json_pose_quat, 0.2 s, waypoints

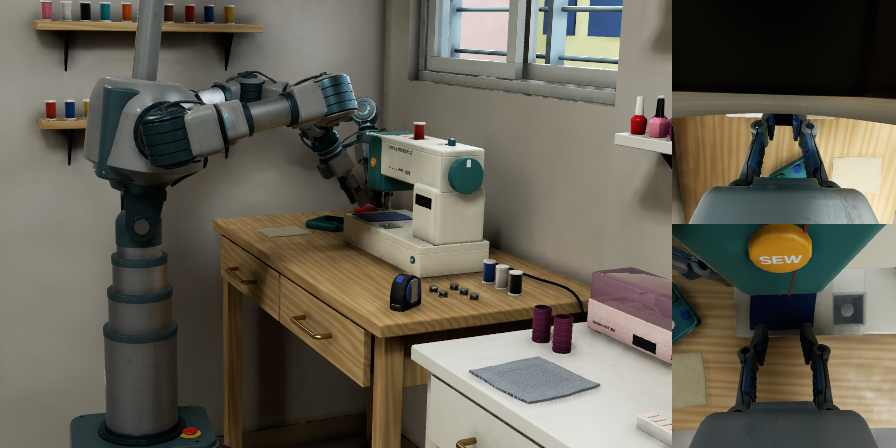R 547 142 127, 52 8 -85, 15 -99 1, 40. L 625 217 127, 5 -43 -90, -99 -14 1, 18. Camera -165 -2113 556, 27 94 -20, 96 -28 2
{"right": {"position": [0.547, 0.142, 0.127], "rotation": [0.018, -0.959, -0.074, -0.274], "gripper": 0.040}, "left": {"position": [0.625, 0.217, 0.127], "rotation": [0.151, 0.736, -0.639, 0.166], "gripper": 0.018}}

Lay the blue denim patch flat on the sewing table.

{"right": {"position": [0.546, 0.142, 0.128], "rotation": [0.018, -0.960, -0.072, -0.269]}, "left": {"position": [0.625, 0.217, 0.129], "rotation": [0.148, 0.738, -0.637, 0.168], "gripper": 0.000}}
